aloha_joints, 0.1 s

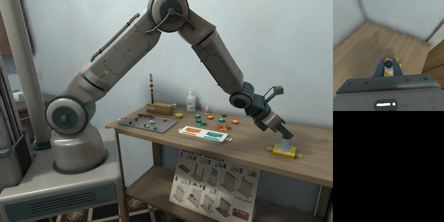R joints 11 43 9 100 -140 16 -39, 747 -78 77, 73 -16 -66, -22 -98 0, 21. Torso joints 481. Base. Camera 176 -659 432, 23 91 -34, 97 -26 -5
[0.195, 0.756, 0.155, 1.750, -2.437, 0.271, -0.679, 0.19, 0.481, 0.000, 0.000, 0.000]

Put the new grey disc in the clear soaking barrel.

[0.196, 0.756, 0.157, 1.750, -2.438, 0.272, -0.679, 0.00, 0.481, 0.000, 0.000, 0.000]
